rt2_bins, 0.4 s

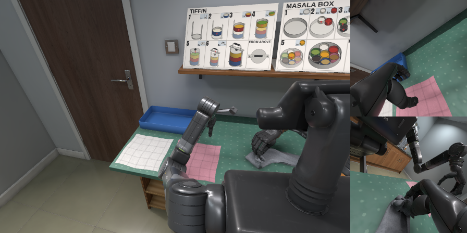R 481 -77 846, -23 33 -92, -52 75 40, 0, tips 16 43 123, 21 58 125, 4 52 125, -12 49 121, -27 51 109. L 550 159 932, 0 0 -100, -100 0 0, 60, tips 15 -9 124, 21 -84 126, 4 -84 125, -12 -85 122, -28 -87 109. Base. Camera -196 194 1509, 82 15 -55, 14 -99 -7

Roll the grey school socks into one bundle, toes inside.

0 142 107 111 153 145 128 255 128 128 128 128 128 128 129 127 127 128 128 128 128 128 128 128 128 128 128 128 128 95 128 128 128 128 128 128 128 128 128 128 128 128 128 128 128 128 128 128
